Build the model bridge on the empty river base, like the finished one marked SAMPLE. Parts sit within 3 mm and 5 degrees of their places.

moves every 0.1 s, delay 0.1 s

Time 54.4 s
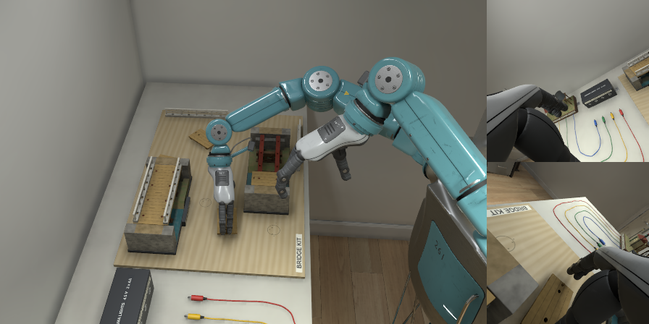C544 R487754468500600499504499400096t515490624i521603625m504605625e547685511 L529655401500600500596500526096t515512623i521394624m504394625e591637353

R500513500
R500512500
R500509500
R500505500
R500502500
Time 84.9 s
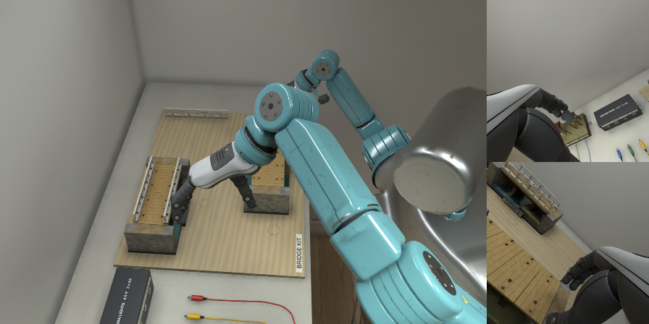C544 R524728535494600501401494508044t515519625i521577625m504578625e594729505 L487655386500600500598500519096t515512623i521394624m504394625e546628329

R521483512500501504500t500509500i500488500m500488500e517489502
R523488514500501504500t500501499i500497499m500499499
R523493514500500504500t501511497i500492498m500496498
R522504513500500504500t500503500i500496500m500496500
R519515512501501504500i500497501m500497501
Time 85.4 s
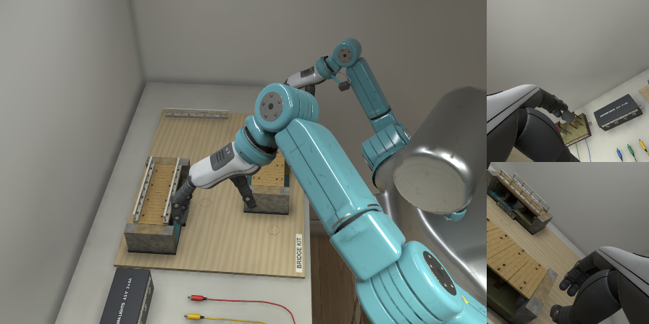C544 R535722542487599501401487509020t516530623i521564624m504567624e600726506 L487655386500600500598500519096t515512623i521394624m504394625e546628329

R515523509500501504500t499499501m500497501
R510527506500500504500t500509498i500494498m500497499
R507529504500500504500t500501500i500499500m500498500
R505529503501501504500i500501500
R503528501501501503500
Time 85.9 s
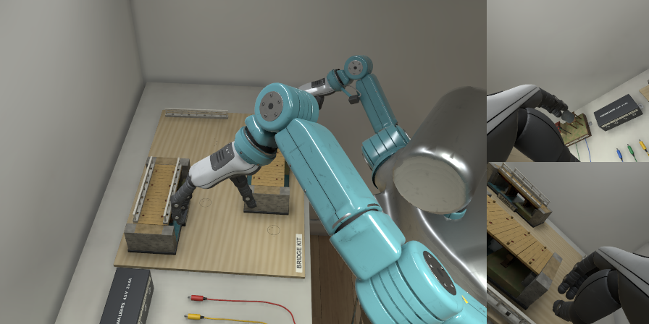C544 R541735546479598502403479510012t515534624i521560625m504562625e604733497 L487655386500600500598500519096t515512623i521394624m504394625e546628329

R502526501500500502500
R501523501
R501519500500500501500t500499500
R500515500
R500512500
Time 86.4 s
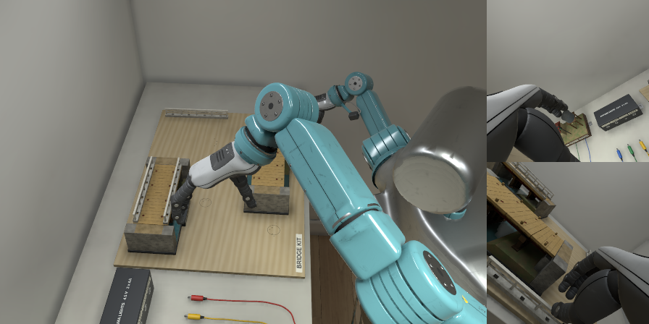C544 R542747547476597502404476510017t515531624i521563625m504562625e604739490 L487655386500600500598500519096t515512623i521394624m504394625e546628329

R500507500
hold
hold
R500505500
R500510500
R499513500
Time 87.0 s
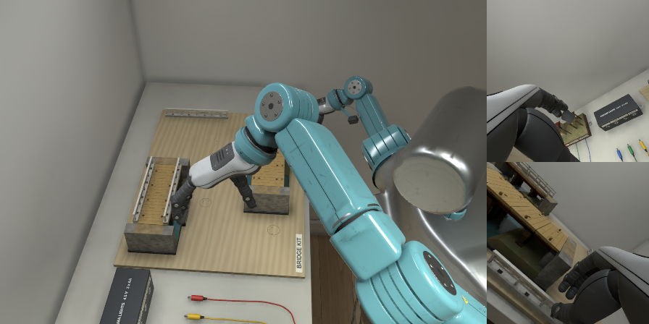C544 R542750547476597502404476510017t515531624i521563625m504562625e604740489 L487655386500600500598500519096t515512623i521394624m504394625e546628329

R499512500
R500509500
R501506500
hold
hold
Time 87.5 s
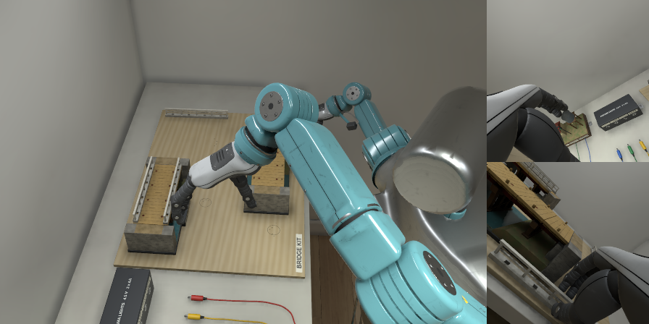C544 R542755547476597502404476510017t515531624i521563625m504562625e604741487 L487655386500600500598500519096t515512623i521394624m504394625e546628329

hold
Rt500505500i500496500m500495500
hold
Ri500496500m500495500
Rt500504500i500495500m500495500
Rt500504500m500495500
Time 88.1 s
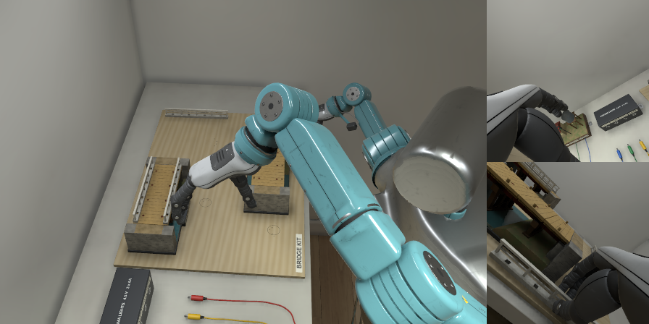C544 R542756547476597502404476510008t515535624i521559625m504558626e604741487 L487655386500600500598500519096t515512623i521394624m504394625e546628329

Rt500504500i500495500m500494500
Rt500504500i500495500
Ri500495500
Rt500504499i500498499m500499499
Rt501508497i499497498m500498498
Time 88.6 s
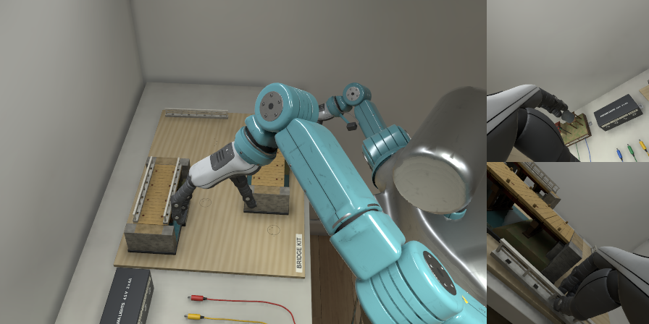C544 R542756547476597502404476510000t515538625i521554626m504552626e604741487 L487655386500600500598500519096t515512623i521394624m504394625e546628329

hold
Rt500509497i499495498m500495498
Ri500494498
Rt500507498
hold
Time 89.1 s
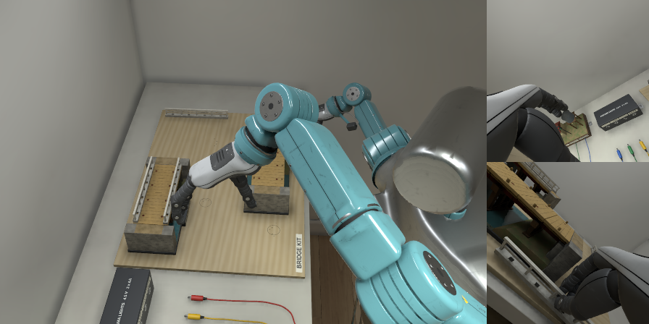C544 R542756547476597502404476510000t515540624i521553625m504552625e604741487 L487655386500600500598500519096t515512623i521394624m504394625e546628329

R500493500
R499482499
R498469497500499499500
R496458493500498498500
R492454486499497497500e498486520
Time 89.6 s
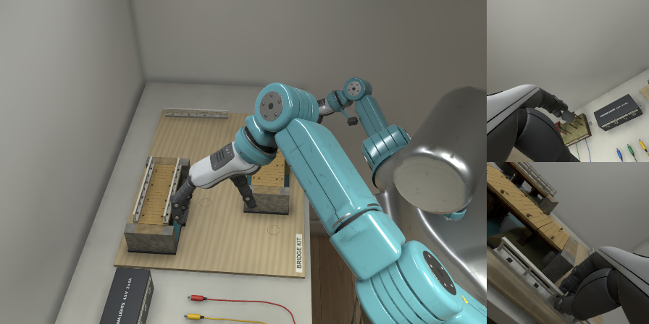C544 R542749546476597502403476509000t515540624i521553625m504551626e604739489 L487655386500600500598500519096t515512623i521394624m504394625e546628329

R487456476499496496500
R482467466499496496500
R478482458499496496500
R476494454499496496500
R476501454500496497500
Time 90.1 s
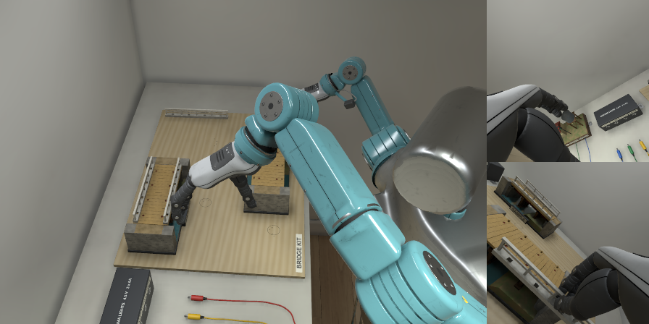C544 R535730532483599500402483503000t515540624i521553625m504551626e603734497 L487655386500600500598500519096t515512623i521394624m504394625e546628329

R479506460500497498500
R484508469
R491506481
R496503492
hold
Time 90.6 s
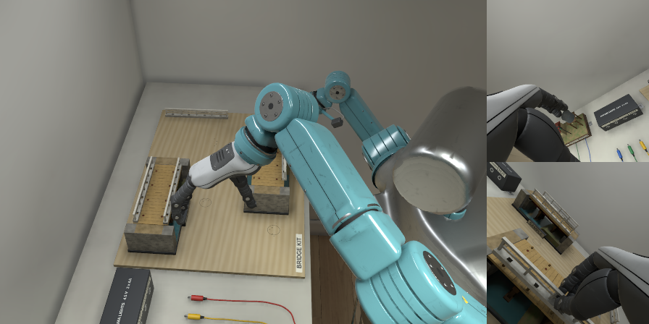C544 R526732513487599500401487500000t515540624i521553625m504551626e602737494 L487655386500600500598500519096t515512623i521394624m504394625e546628330

R500500501499500500500
hold
R500500500
hold
R500501500501502499500
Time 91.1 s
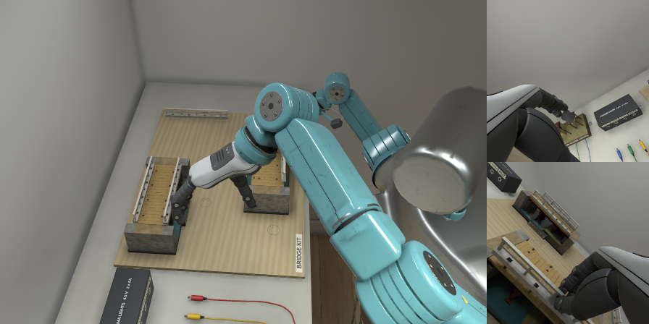C544 R525732513487599499401487500000t515540624i521553625m504551626e601737494 L487655386500600500598500519096t515512623i521394624m504394625e546628329

R499502501501503498500
R500504501
R500506500
R500506500
R500505500
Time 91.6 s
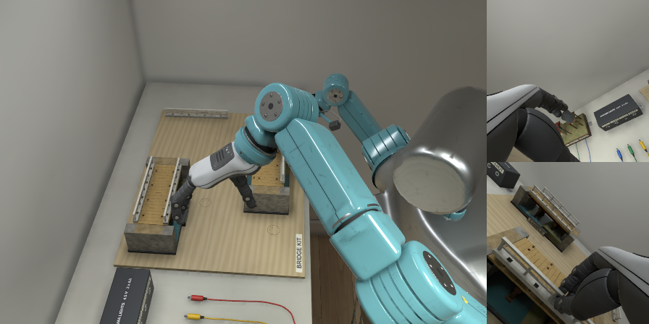C544 R525734513489599500401489502000t515540624i521553625m504551626e602737494 L487655386500600500598500519096t515512623i521394624m504394625e546628329

R500504500
R500503500
hold
hold
R500500500
